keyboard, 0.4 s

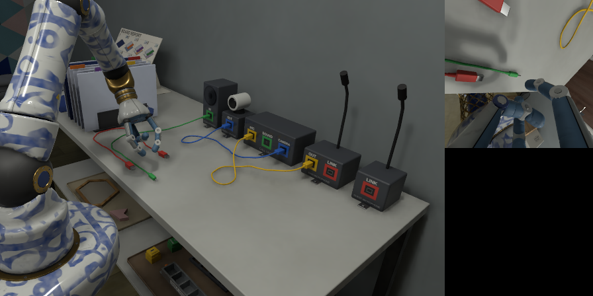R -197 438 872, 40 81 -43, 53 -59 -61, 31, tips 0 28 103, 18 10 147, -19 11 146. Base. Camera 513, 2 44 90, 100 -4 0

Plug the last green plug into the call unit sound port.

> a1 f11 s5 x1
